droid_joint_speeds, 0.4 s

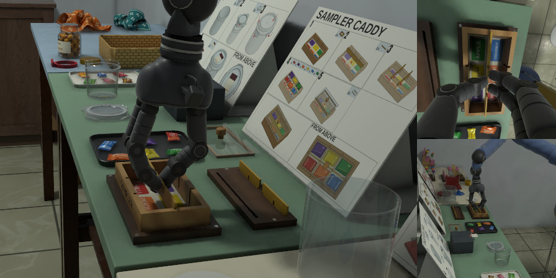R joints 110 36 -119 111 -73 15 -37, 689 -205 51, -11 -3 -99, -94 -31 12, 0, tips 0 -8 175, 15 12 177, -15 12 177. Torso joints 599. Camera 735 -1021 390, 2 95 -32, 100 0 6

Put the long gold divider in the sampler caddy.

[-0.01, -0.01, -0.04, 0.00, 0.04, -0.02, 0.01, 1.00, 0.000, 0.000, 0.000, 0.000, 0.000, 0.000, 0.000, 0.000, 0.000, -0.001]
